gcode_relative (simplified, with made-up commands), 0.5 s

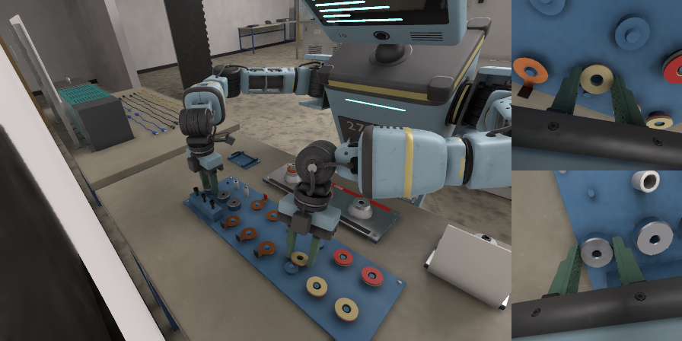R 582 -271 903, -1 -1 -100, 2 100 -1, 38. L 596 81 903, 27 4 -96, -24 97 -2, 36. Base. Camera 882 293 1347, -55 -64 -54, -72 69 -7

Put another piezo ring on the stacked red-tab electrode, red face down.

T1 G91 G1 X0.0 Y0.0 Z0.0 A0.0 B0.0 C0.0 S29.2
T2 G91 G1 X-12.0 Y-9.1 Z22.2 A0.0 B0.8 C-0.8 S31.2
